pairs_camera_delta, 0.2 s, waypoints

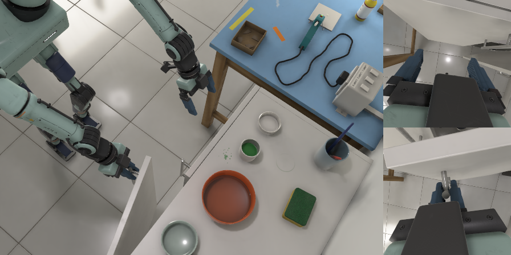R -189 145 1163, 43 50 75, -30 87 -40, 16. L 33 -89 1176, 30 61 73, -59 72 -36, 94. Camera 1851, 6 -40 -91

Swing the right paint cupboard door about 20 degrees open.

R: position x=-4 y=-1 z=+0 rotation rx=+0.4 ry=-0.6 rz=-0.4 grip=-16 | L: position x=+0 y=+0 z=+0 rotation rx=+0.1 ry=+0.1 rz=+0.0
